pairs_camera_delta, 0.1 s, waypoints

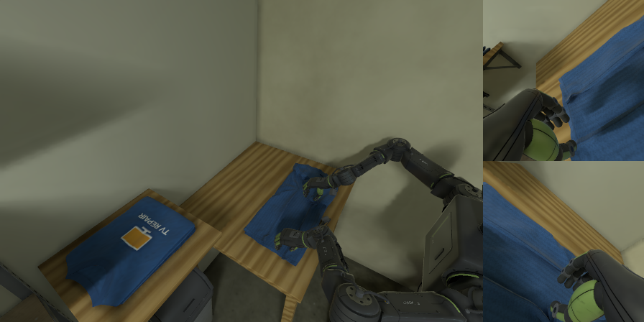R 351 181 1178, -8 75 65, -83 -41 38, 28, tips 15 25 124, 21 68 125, 4 68 125, -13 69 122, -27 71 109. L 190 357 978, -10 75 66, 82 43 -37, 28, tips 15 -25 124, 21 -68 125, 4 -69 125, -12 -69 122, -28 -71 109. Base. Camera 1745, -2 -80 -60

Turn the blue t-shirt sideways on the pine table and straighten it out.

R: position x=-1 y=-38 z=+33 rotation rx=+0.3 ry=-0.3 rz=+0.4 grip=+1 thumb thumb_x=+0 thumb_y=+0 thumb_z=+0 index index_x=+0 index_y=+0 index_z=+0 middle middle_x=+0 middle_y=+0 middle_z=+0 ring ring_x=+0 ring_y=-1 ring_z=+0 little little_x=+0 little_y=+0 little_z=+0 | L: position x=-9 y=-30 z=-3 rotation rx=-0.3 ry=+0.5 rz=-0.8 grip=+1 thumb thumb_x=+0 thumb_y=+0 thumb_z=+0 index index_x=+0 index_y=+0 index_z=+0 middle middle_x=+0 middle_y=+0 middle_z=+0 ring ring_x=+0 ring_y=+1 ring_z=-1 little little_x=+0 little_y=+0 little_z=+0 | base forward=+0 left=+0 turn_left=+0.0
